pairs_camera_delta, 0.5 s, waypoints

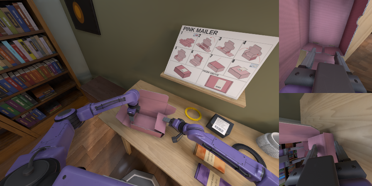R 199 205 678, -42 1 91, 70 64 31, 58. L -42 167 713, 0 71 71, -32 67 -67, 64. Base. Camera 706, 0 -70 -71

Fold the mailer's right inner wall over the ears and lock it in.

R: position x=-37 y=-1 z=+19 rotation rx=-6.1 ry=+21.3 rz=-18.7 grip=+3 | L: position x=-1 y=+5 z=+7 rotation rx=+0.1 ry=+0.1 rz=-0.1 | base forward=+0 left=+0 turn_left=+0.0
